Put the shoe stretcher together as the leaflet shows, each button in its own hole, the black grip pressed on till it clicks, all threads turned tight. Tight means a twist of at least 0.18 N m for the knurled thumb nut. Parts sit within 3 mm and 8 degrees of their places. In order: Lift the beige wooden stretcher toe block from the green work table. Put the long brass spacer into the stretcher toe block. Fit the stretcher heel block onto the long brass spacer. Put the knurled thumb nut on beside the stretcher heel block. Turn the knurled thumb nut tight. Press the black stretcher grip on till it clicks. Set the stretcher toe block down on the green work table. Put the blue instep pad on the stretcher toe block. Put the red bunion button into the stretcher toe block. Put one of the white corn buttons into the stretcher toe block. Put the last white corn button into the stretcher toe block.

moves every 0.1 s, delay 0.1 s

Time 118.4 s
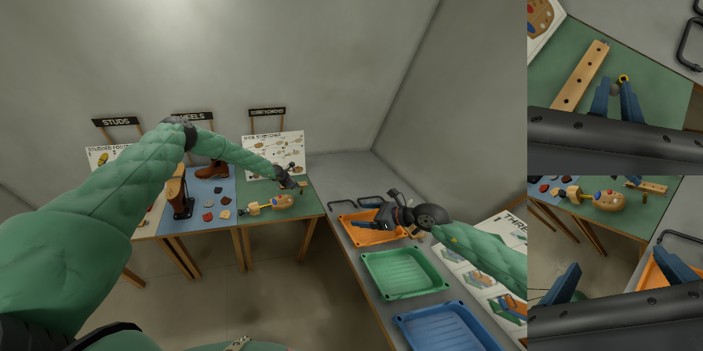C541 R592646355446564554570500571104e677605211 L550685437565570529541500409016e420571375

L483493478
L475493466500498500500
L467490460500497500500
L463489457
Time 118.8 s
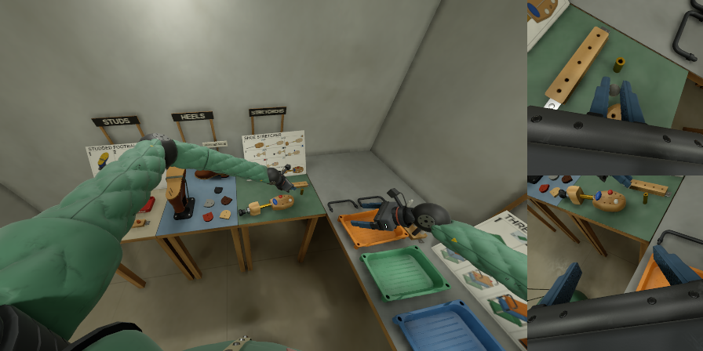C541 R593645355446564554570500571104e678605211 L543683430565570530543500410016e406580371

L464490459500499499500
L465492460500498499500e457513478
L472500467e470511483
L482511478
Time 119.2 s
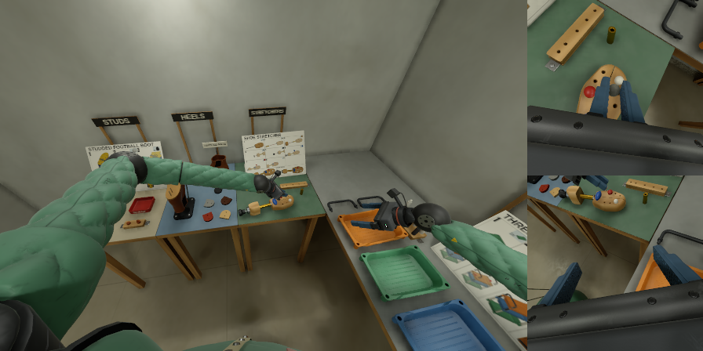C541 R593646355446564554570500571104e678605211 L527679412564569533547500412016e379590359

L492515489
L497509496
L499501499
hold
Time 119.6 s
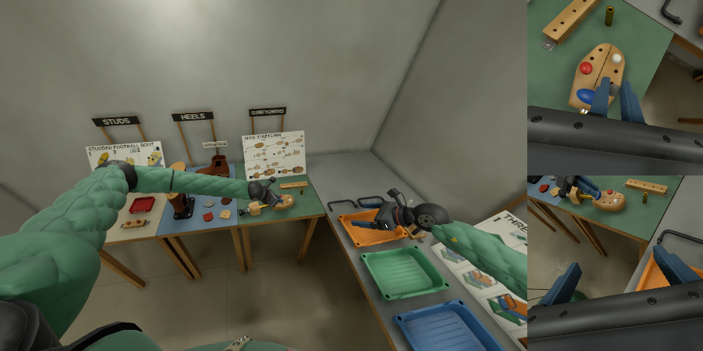C541 R594646355446564554570500571104e678605211 L524684409564569533546499411016e378593357

hold
L503501501
L510505505
L513508507
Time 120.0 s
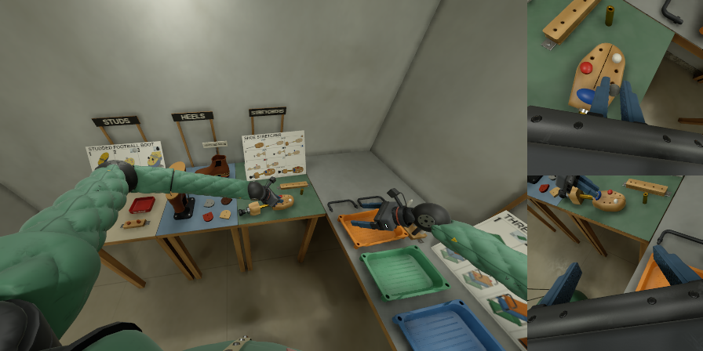C541 R593645355446564554570500571104e678605211 L524684409564569533546499411016e378593358

L509509505
L504510501501500500500
L500509499
L498509499e508504502
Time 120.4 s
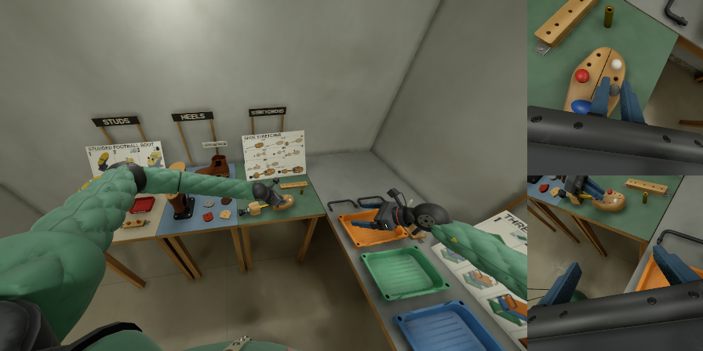C541 R593646355446564554570500571104e678605211 L528688411564569533546500411016e383596359

L499508500
L499507499
L499504498
hold
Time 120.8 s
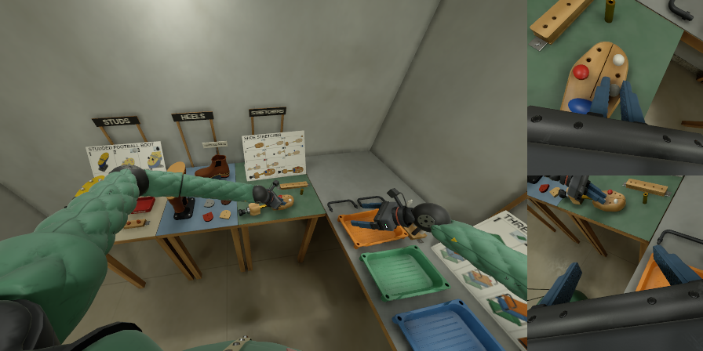C541 R593646355446564554570500571104e678605211 L528692411564569534546500411016e384599358

hold
L499499499500500500510
L499499499500500500508
hold
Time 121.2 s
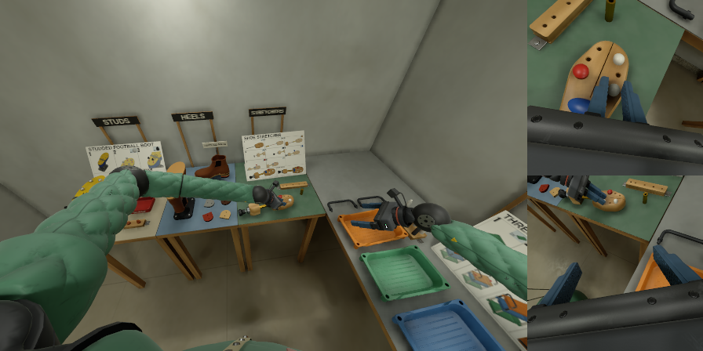C541 R593646355446564554570500571104e678605211 L528693411564569534546500411026e384599358

hold
L499496498
L496487497
L492476495500500500509
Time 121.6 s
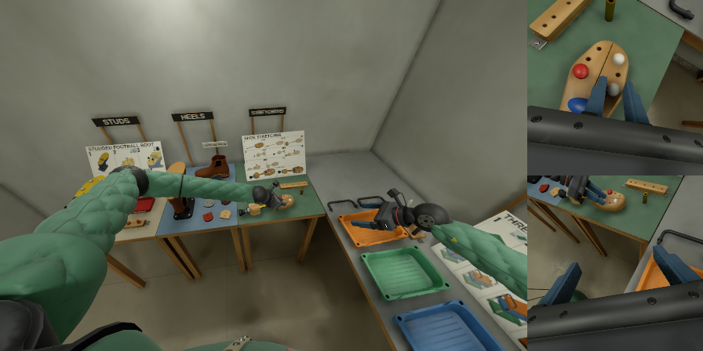C541 R593646355446564554570500571104e678605211 L528691411564569534546500411024e383598358

L485467491e486477502
L478465487500500500525e479474499
L471465484e472476493
L468467481499500500510e469475490
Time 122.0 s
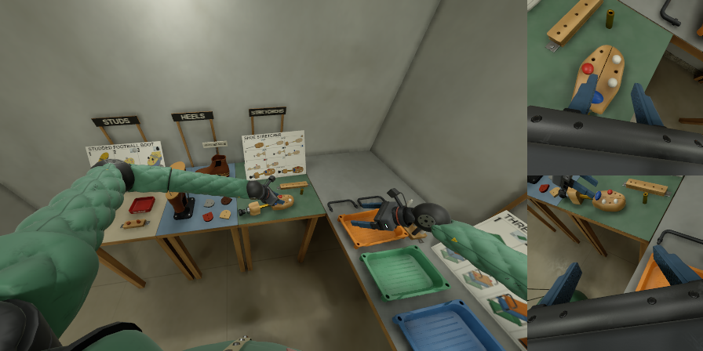C541 R593645355446564554570500571104e678605211 L519677406564569534547501412049e372589356

L466467480e469475488
L468469481e471475488
L472473484e475480488
L480479488e483483492
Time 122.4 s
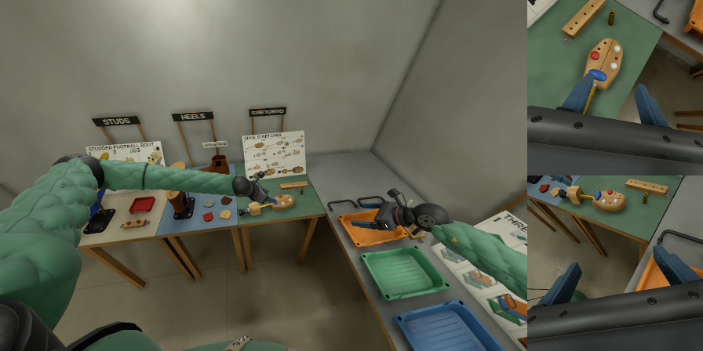C541 R594645355446564554570500571104e679605212 L508666400563570534547500412059e361582351

L489488492e493490497
Le501495502
hold
L499499500
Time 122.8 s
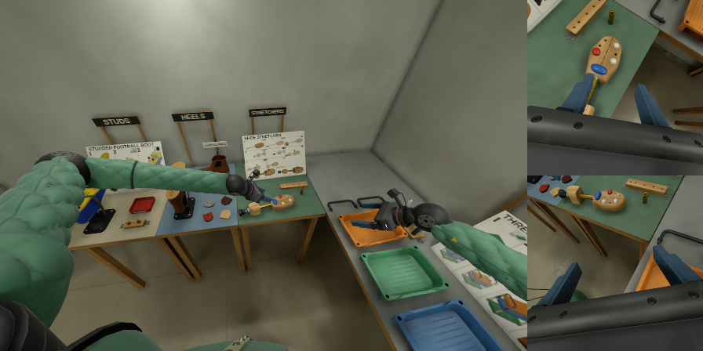C541 R594646355446564554570500571104e679605212 L504663398564570533547500412059e356578349

hold
hold
hold
hold
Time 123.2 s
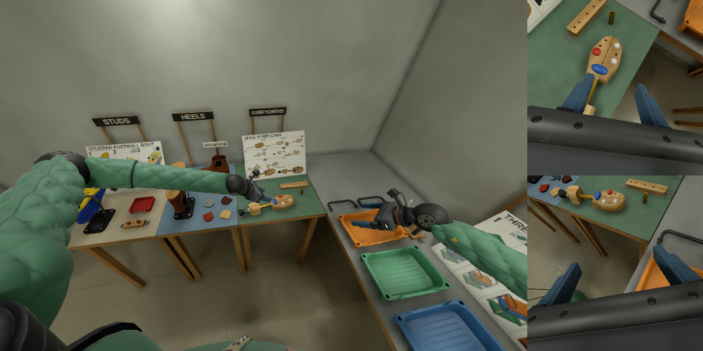C541 R594645355446564554570500571104e679605211 L504663398564570533547500412059e355578348

hold
hold
hold
hold
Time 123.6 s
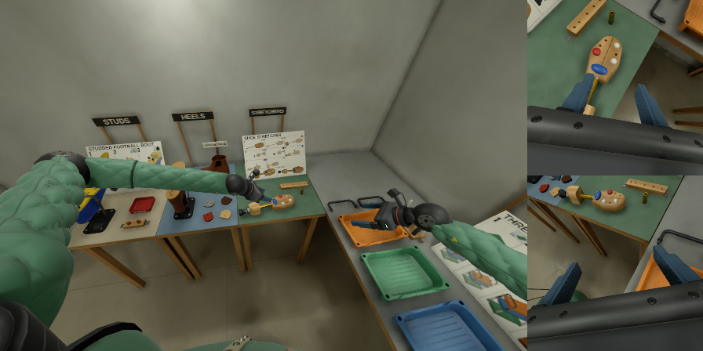C541 R594646355446564554570500571104e679605212 L504663398564570533547500412059e355578348

hold
